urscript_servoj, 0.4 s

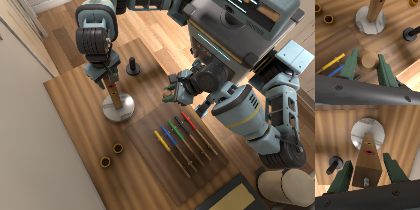R joints 130 25 -83 72 -78 107 -46, 565 -160 297, -1 3 -100, 100 10 0, 58. L joints 123 33 -72 120 -91 78 36, 439 22 285, 33 -45 -83, -80 -60 1, 35. Torso joints 435. Base. Camera 692 192 925, -29 -24 -93, -73 68 5
servoj([2.2721, 0.4403, -1.4403, 1.2551, -1.3652, 1.8720, -0.7977]) # right
rq_move(121) # right
servoj([2.1416, 0.5752, -1.2571, 2.0863, -1.5908, 1.3642, 0.6363]) # left
rq_move(175) # left
set_torso([0.435])
set_base([0.000, 0.000, 0.0000])

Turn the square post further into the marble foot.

servoj([2.2452, 0.4299, -1.4009, 1.2453, -1.3978, 1.9023, -1.7178]) # right
servoj([2.1395, 0.5753, -1.2585, 2.0866, -1.5934, 1.3634, 0.6375]) # left
rq_move(255) # left
set_base([0.000, 0.000, -0.0001])
